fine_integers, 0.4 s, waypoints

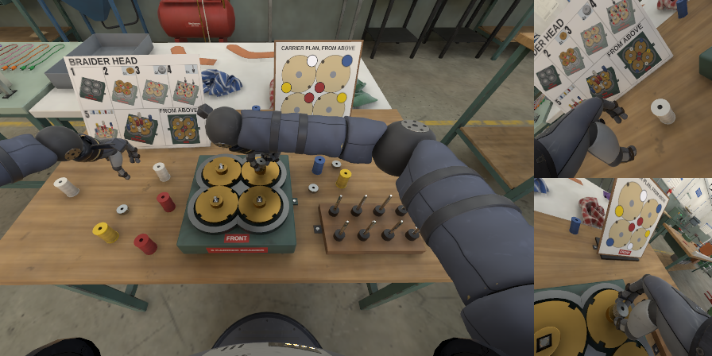R 539 17 116, 2 1 -100, 71 -70 1, 18, tips 11 28 124, 24 61 126, 6 60 125, -10 43 56, -22 42 51. L 570 419 60, 0 0 -100, -100 -4 0, 50, tips 15 -14 124, 24 -79 126, 6 -79 125, -10 -40 66, -21 -39 59. Base. Head 0 52. Camera 126 1 570, 62 0 -78, 0 -100 0
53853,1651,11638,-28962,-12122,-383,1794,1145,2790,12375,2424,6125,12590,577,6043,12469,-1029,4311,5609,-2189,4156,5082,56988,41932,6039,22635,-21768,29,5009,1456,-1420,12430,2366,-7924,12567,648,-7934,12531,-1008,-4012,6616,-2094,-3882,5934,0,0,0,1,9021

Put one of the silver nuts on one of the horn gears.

53889,1537,11535,-28995,-12099,-375,552,1135,2743,12400,2432,6255,12598,622,6156,12451,-1043,4337,5598,-2144,4142,5101,56975,41898,6086,22639,-21772,25,4997,1457,-1403,12429,2334,-8015,12567,641,-8019,12525,-1018,-4007,6597,-2073,-3875,5961,-1,0,-2,7,9023
